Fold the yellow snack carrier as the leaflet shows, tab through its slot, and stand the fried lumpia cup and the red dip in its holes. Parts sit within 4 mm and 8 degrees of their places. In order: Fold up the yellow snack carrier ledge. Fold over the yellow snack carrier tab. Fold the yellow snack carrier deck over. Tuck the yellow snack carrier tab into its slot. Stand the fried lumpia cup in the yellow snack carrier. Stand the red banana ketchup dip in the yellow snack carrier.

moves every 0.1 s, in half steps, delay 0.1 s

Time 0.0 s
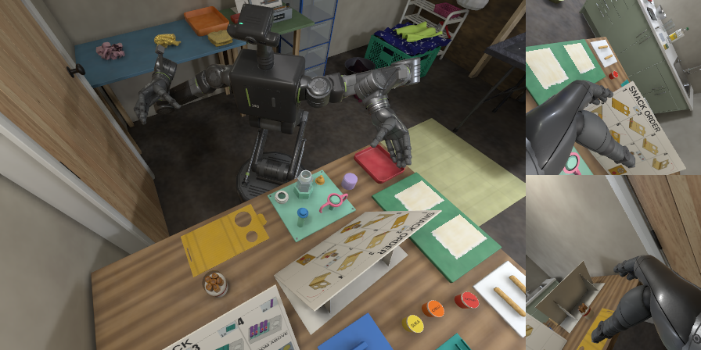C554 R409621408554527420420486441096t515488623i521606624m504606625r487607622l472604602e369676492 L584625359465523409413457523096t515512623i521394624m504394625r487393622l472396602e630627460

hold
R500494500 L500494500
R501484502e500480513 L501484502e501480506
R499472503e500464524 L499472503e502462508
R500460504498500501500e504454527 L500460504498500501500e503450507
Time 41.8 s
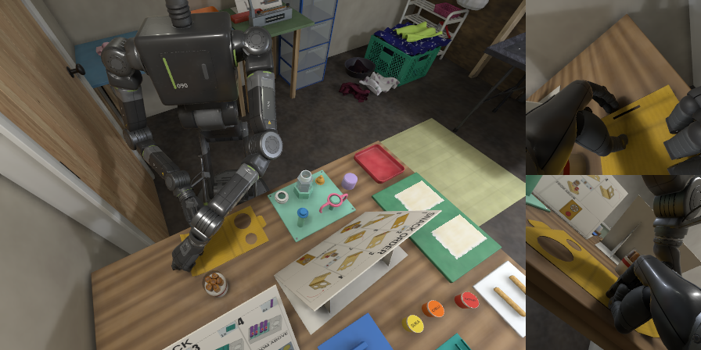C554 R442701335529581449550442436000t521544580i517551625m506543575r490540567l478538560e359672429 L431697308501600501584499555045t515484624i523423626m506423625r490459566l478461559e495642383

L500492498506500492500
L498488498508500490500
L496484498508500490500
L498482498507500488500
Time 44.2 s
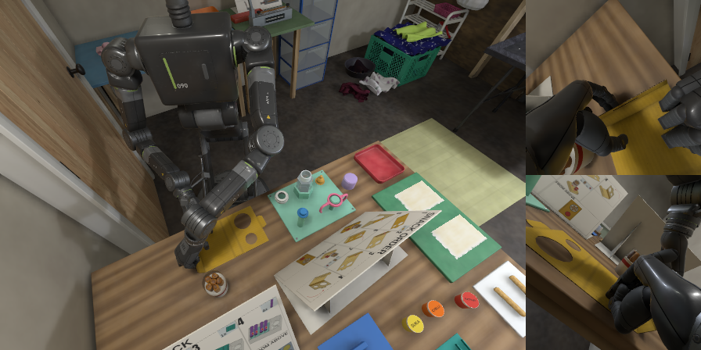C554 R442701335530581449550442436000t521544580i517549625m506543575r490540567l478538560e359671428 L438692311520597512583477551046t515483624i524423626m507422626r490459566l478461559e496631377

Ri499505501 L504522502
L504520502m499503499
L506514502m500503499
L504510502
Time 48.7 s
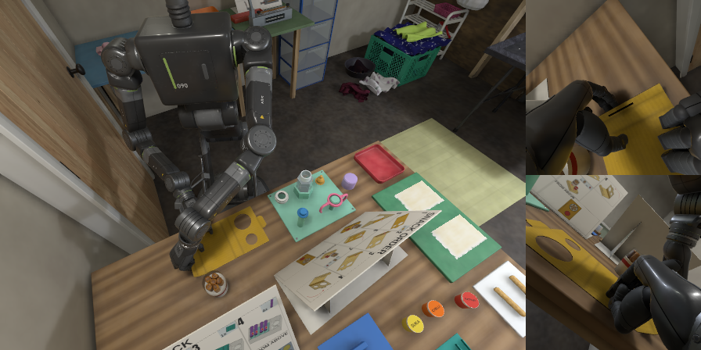C554 R442701334529581449550442436000t521544580i517551625m506543575r490540567l478538560e359671428 L433695310519597512582477552045t515483624i523423626m506424625r490460567l478461559e490630376

R498512496 L493490484e481478489
R498512492 L491478472e469464483
Ri499503500 L501480480e487474489
L512490497
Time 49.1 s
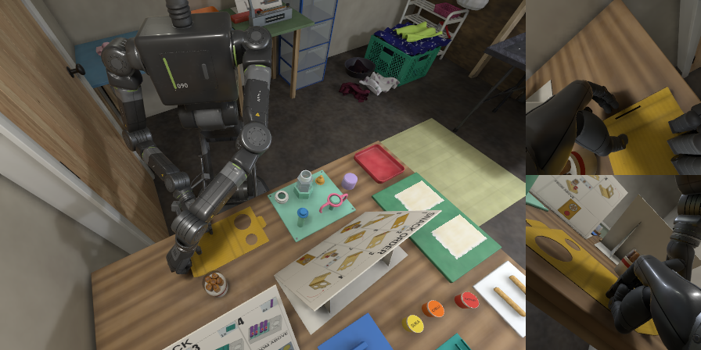C554 R442701333529581449550442436000t521544580i517550625m506543575r490540567l478538560e359671427 L432692307519597512582477552045t515483624i523423626m506423625r490460567l478461559e487626374

L518498507500498500500
L518502509
L518500509
L521500511
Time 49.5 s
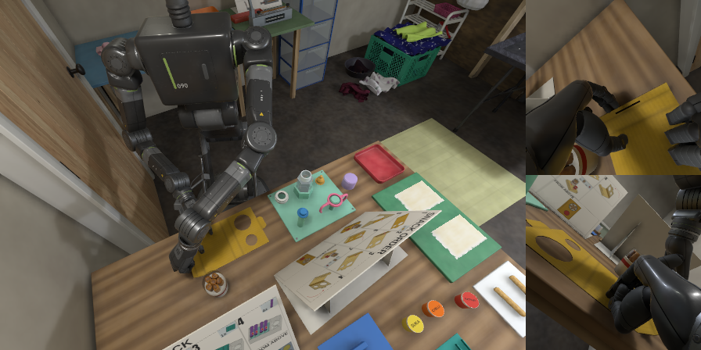C554 R442701333529581449550442436000t521544580i517550625m506543575r490540567l478538560e359671427 L435692308519597512582478553046t515483624i524423626m506422625r490460567l478461559e491626374

L525504511m500502501
L523508511
L514508507
L508512504m501503500
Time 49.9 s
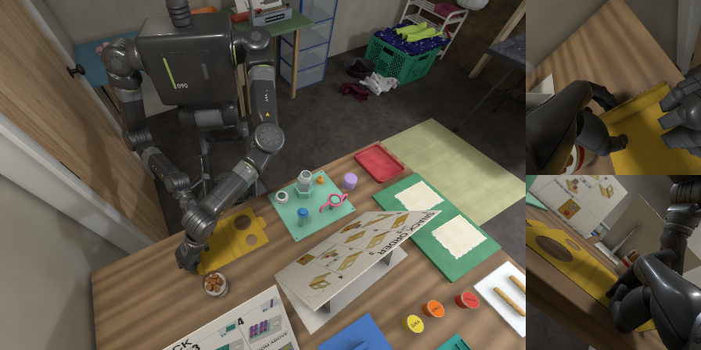C554 R442701333529581449550442436000t521544580i517550625m506543575r490540567l478538560e359671427 L438692310519597512582477553046t515483624i524423626m506422626r490460567l478461559e497627375

L506518502
Ri499504500 L504520500m500503499
L506520502
L506516502
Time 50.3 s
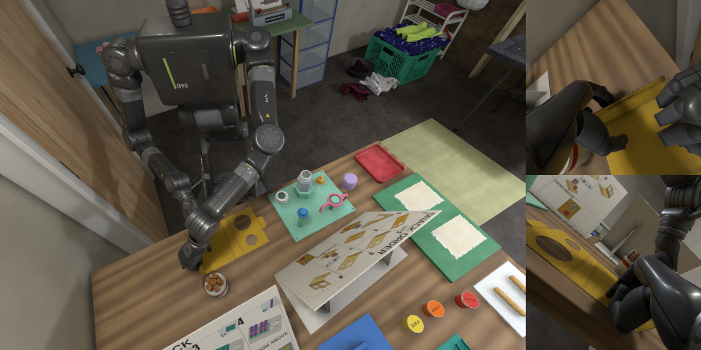C554 R442701333530581449550442436000t521544580i517550625m506543575r490540567l478538560e359671427 L439695310519597512582477553045t515483624i524423626m507423626r490460567l478461559e497629375

L506510502m500503499
L502502500
L494486496
L486474493
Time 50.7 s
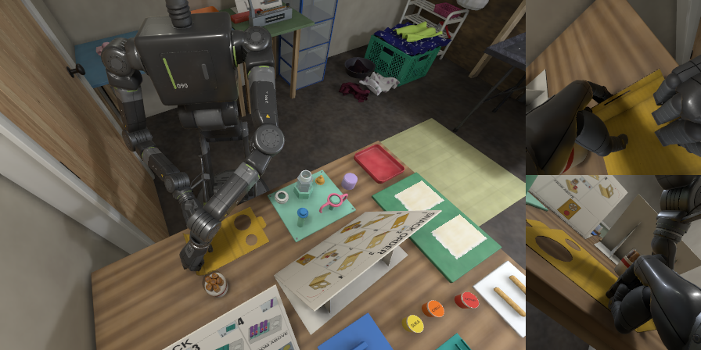C554 R442701333529581449550442436000t521544580i517550625m506543575r490540567l478538560e359671427 L440697310519597512582477553045t515483624i524423626m507423625r490460567l478461559e497630376

L478472491
L474482495
L476498497
L482512499m499501500
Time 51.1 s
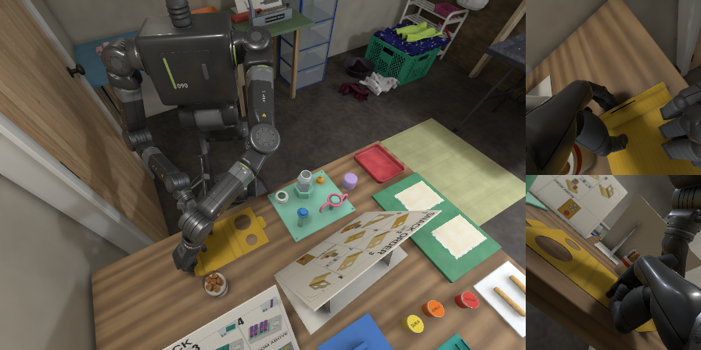C554 R442701333529581449550442436000t521544580i517550625m506543575r490540567l478538560e359671427 L435693309519597512582477553044t515483624i523423626m507425625r490460567l478461559e493628375

L490512500m500499501
Lm500498501
L500500500
Lm500499500
L502500498500502502500t500497500i500503500m500503500
